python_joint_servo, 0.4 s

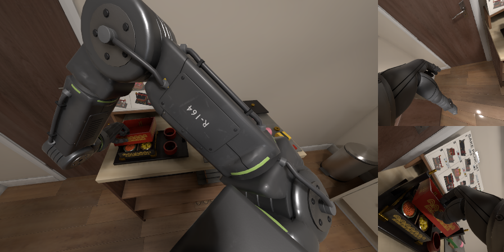R joints 131 -10 -143 98 93 -81 120, 526 -96 960, 4 -47 -88, 77 -55 33, 3, tips 13 31 104, 20 46 105, 5 48 105, -8 36 47, -18 35 43. L joints 8 117 19 115 107 -70 33, 429 343 1162, 0 0 -100, -100 0 0, 81, tips 13 10 103, 18 -89 104, 3 -90 105, -11 -90 102, -24 -88 86. Torso joints 654. Base. Head -42 43. Camera 115 -54 1330, 54 -50 -68, -67 -74 0
right.servo_j([2.290, -0.173, -2.502, 1.715, 1.628, -1.410, 2.087])
right.gripper.move(0.003)
right.move_thumb(0.013, 0.031, 0.104)
right.move_index(0.020, 0.046, 0.105)
right.move_middle(0.005, 0.048, 0.105)
right.move_ring(-0.008, 0.036, 0.047)
right.move_little(-0.018, 0.035, 0.043)
left.servo_j([0.144, 2.039, 0.339, 2.000, 1.871, -1.224, 0.572])
left.gripper.move(0.081)
left.move_thumb(0.013, 0.010, 0.103)
left.move_index(0.018, -0.089, 0.104)
left.move_middle(0.003, -0.090, 0.105)
left.move_ring(-0.011, -0.090, 0.102)
left.move_little(-0.024, -0.088, 0.086)
torso.move(0.654)
base.move(0.000, 0.000, 0.000)
head.move(-0.739, 0.744)

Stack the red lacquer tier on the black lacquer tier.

right.servo_j([2.267, -0.181, -2.510, 1.695, 1.612, -1.402, 2.086])
right.gripper.move(0.000)
right.move_thumb(0.015, 0.042, 0.100)
right.move_index(0.019, 0.042, 0.103)
right.move_middle(0.005, 0.040, 0.100)
head.move(-0.738, 0.744)
